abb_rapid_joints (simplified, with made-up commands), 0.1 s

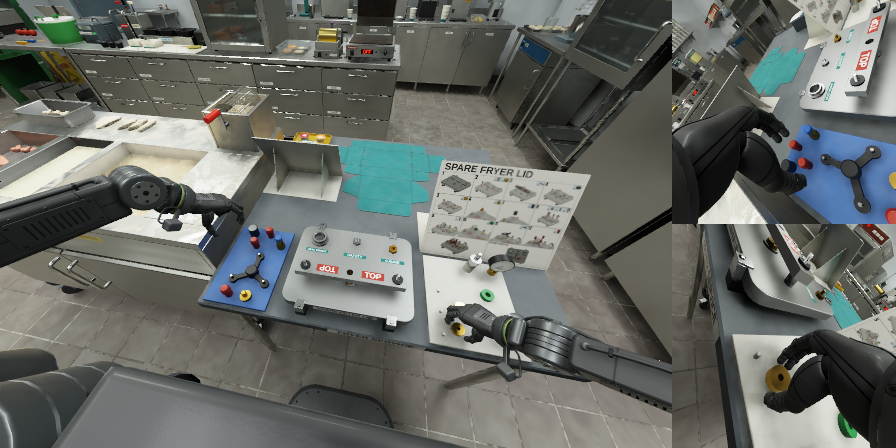R joints 68 80 -117 122 31 -18 34, 355 -266 827, 0 0 -100, 75 67 0, 39, tips 13 14 104, 20 65 105, 5 65 105, -8 34 56, -18 32 50. L joints 111 90 -121 116 93 -45 -12, 443 351 1004, 0 0 -100, -82 57 0, 51, tips 12 -7 104, 20 -71 105, 5 -71 105, -8 -34 55, -18 -33 50. Torso joints 772. Base. Camera 129 14 1439, 64 12 -76, 18 -98 0
T_ROB_R: MoveAbsJ [68.3,79.9,-116.9,121.7,31.1,-18.1,33.9], v10, fine, tool0;
T_ROB_R: g_MoveTo 39.1;
T_ROB_R: Set_thumb [12.7,13.6,104.4];
T_ROB_R: Set_index [19.8,65.2,105.4];
T_ROB_R: Set_middle [5.4,65.3,105.1];
T_ROB_R: Set_ring [-8.4,33.6,55.9];
T_ROB_R: Set_little [-18.1,32.5,49.7];
T_ROB_L: MoveAbsJ [110.8,90.0,-120.5,116.0,92.9,-44.9,-12.1], v10, fine, tool0;
T_ROB_L: g_MoveTo 51.3;
T_ROB_L: Set_thumb [12.5,-7.1,104.0];
T_ROB_L: Set_index [19.8,-70.7,105.1];
T_ROB_L: Set_middle [5.0,-71.3,105.4];
T_ROB_L: Set_ring [-8.1,-34.1,55.3];
T_ROB_L: Set_little [-18.0,-32.9,49.9];
Set_torso [772.1];
Set_base [0.0,0.0,0.0];

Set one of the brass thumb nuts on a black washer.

T_ROB_R: MoveAbsJ [67.9,79.8,-116.7,121.5,30.6,-18.0,34.3], v20, fine, tool0;
T_ROB_R: g_MoveTo 26.6;
T_ROB_R: Set_thumb [12.7,21.6,104.4];
T_ROB_R: Set_index [19.8,56.2,105.4];
T_ROB_R: Set_middle [5.4,57.3,105.1];
T_ROB_R: Set_ring [-8.4,33.7,56.0];
T_ROB_R: Set_little [-18.0,32.4,49.6];
T_ROB_L: Set_thumb [12.5,-7.3,104.1];
T_ROB_L: Set_index [19.8,-70.5,105.1];
T_ROB_L: Set_middle [5.1,-71.1,105.4];
T_ROB_L: Set_ring [-8.1,-34.1,54.8];
T_ROB_L: Set_little [-17.9,-32.9,50.0];
Set_base [0.0,0.1,0.0];
